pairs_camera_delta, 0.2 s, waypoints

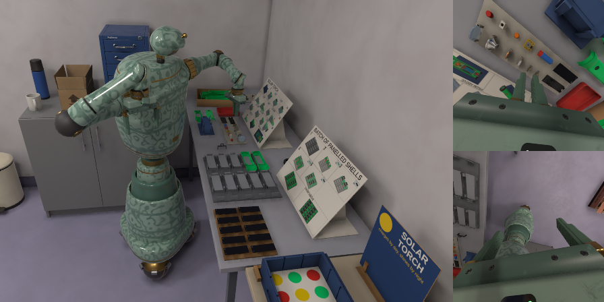R -320 -93 1261, -4 86 51, -76 30 -57, 110. L 53 -218 1913, -6 86 51, -55 -45 70, 13. Base. Camera 895, 6 -86 -51

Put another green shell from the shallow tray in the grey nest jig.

R: position x=+0 y=+0 z=+0 rotation rx=-0.1 ry=+0.0 rz=+0.0 | L: position x=-16 y=-33 z=+57 rotation rx=+2.2 ry=-17.2 rz=-10.0
